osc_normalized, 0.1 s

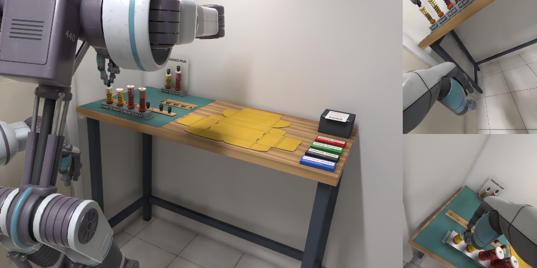R 630 169 981, 1 0 -100, 97 -26 1, 5, tips 22 39 153, 24 75 155, 9 54 80. L 274 169 688, 0 0 -100, -100 0 0, 20, tips 22 -38 153, 30 -78 154, 6 -78 154. Base. Camera -753 -479 1333, 92 16 -36, 19 -98 6

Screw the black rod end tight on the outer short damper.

[0.000, 0.000, 0.000, 0.000, 0.000, 0.000, 0.81, -0.001, 0.009, -0.004, 0.000, 0.000, 0.000, 0.000, -0.001, 0.035, 0.000, 0.000, 0.000, 0.000, 0.000, 0.000, 0.66, 0.000, 0.000, 0.000, 0.000, 0.000, 0.000, 0.000, 0.000, 0.000, 0.000, 0.000, 0.000]
